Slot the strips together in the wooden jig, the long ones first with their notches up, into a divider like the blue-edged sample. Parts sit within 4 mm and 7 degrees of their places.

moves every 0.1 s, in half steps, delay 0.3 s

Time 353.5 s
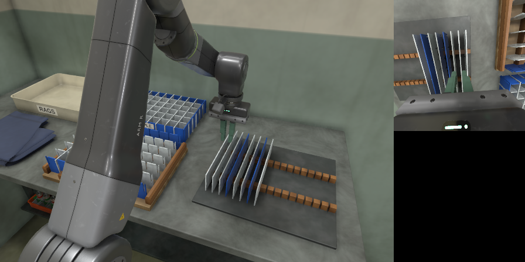C534 R530623416499600500408499538012e484508358

R592500494
R569498496
R542498496
R516498498
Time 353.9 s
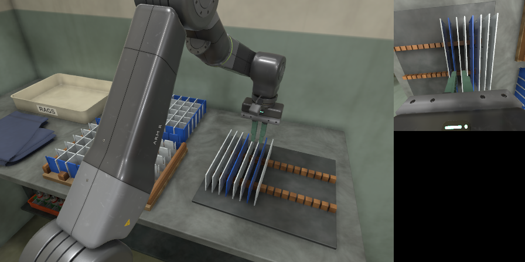C534 R553623415499600501408499539012e496515360

hold
hold
hold
hold
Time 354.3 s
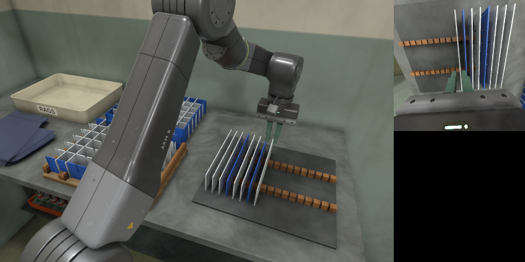C534 R559623415499600501408499539012e500517361

R496498501
hold
hold
R496498498
hold
